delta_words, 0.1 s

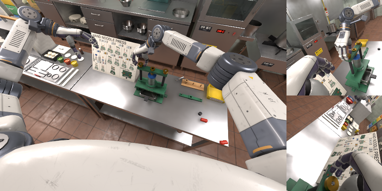R -18 471 526, 1 100 0, -94 1 34, 44, tips 14 17 124, 24 76 125, 6 76 125, -10 41 66, -21 39 59. L -290 361 500, 39 90 -21, -84 26 -47, 90, tips 15 6 124, 20 -99 125, 4 -99 125, -12 -99 121, -28 -99 105. Base. Head 9 58. Camera 1505, 0 85 53, 100 0 0

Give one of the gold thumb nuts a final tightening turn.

R up 8 tipaway 0t500500500i500500500r500500500l500500500 L open 1t500500500i500499500m500501500l500501500 B500500500 E500500
